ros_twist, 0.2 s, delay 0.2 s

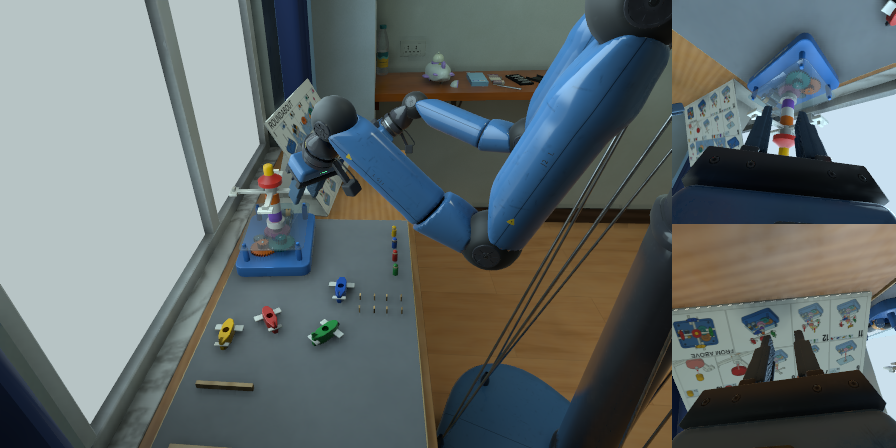R 647 -237 968, 68 33 -66, -44 90 0, 30. L 564 183 1074, 48 -23 -84, 43 90 0, 34. Base. Camera 132 819 1502, 41 -73 -55, -88 -47 -4

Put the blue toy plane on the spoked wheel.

right_twist: {linear: {x: 0.000, y: 0.000, z: 0.000}, angular: {x: 0.00, y: 0.00, z: 0.00}}
right_gripper: {position: 0.030}
left_twist: {linear: {x: -0.094, y: 0.046, z: -0.084}, angular: {x: -0.04, y: -0.05, z: -0.69}}
left_gripper: {position: 0.034}
cmd_vel: {linear: {x: 0.000, y: 0.000}, angular: {z: 0.00}}
